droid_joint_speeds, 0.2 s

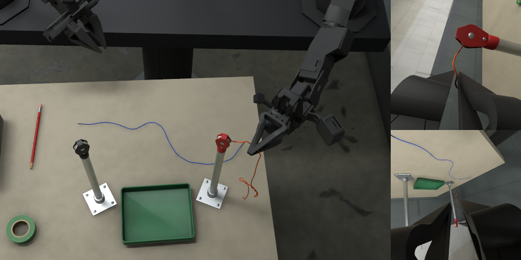R joints 51 -10 138 1 -10 -4, 327 -144 184, 56 68 -48, -79 61 -5, 14. L joints 23 22 91 142 25 -57, 629 171 296, 79 -61 -3, -1 4 -100, 6. Camera 1031 22 1178, -45 4 -89, 1 100 4

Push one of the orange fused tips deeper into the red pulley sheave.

[0.00, 0.00, 0.00, 0.00, 0.00, 0.00, 0.79, 0.03, 0.00, 0.00, 0.02, -0.01, -0.01, 0.91]
